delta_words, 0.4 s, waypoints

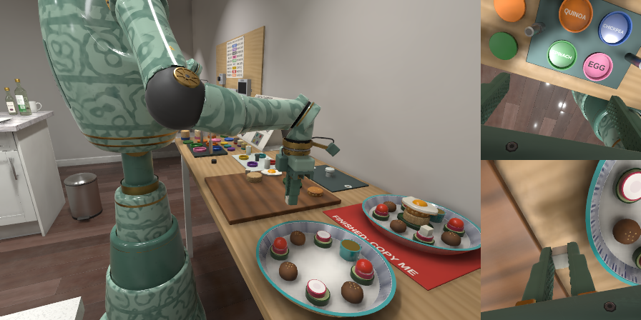R 135 282 548, -1 100 1, 16 1 -99, 17. L -230 166 1242, 0 100 0, 44 0 -90, 110. Base. Camera 357, 1 32 95, 100 -2 0

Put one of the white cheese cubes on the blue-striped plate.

R right 2 down 1 near 164 ccw 8 close 3 L right 0 tipaway 0 B500500500
